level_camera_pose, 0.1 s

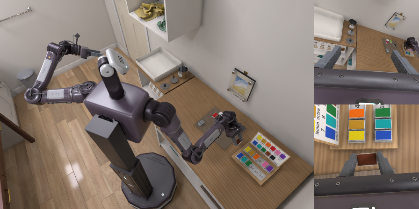R 414 1183 580, 34 84 -43, -78 0 -62, 44. L -463 718 1035, 84 48 24, 44 -36 -82, 110. Base. Camera 1260, -9 78 62, 99 11 0
R603796395534584457422500438044 L384679509584548524544464418110 B500500500

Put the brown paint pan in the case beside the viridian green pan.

R608795382533584456421500439039
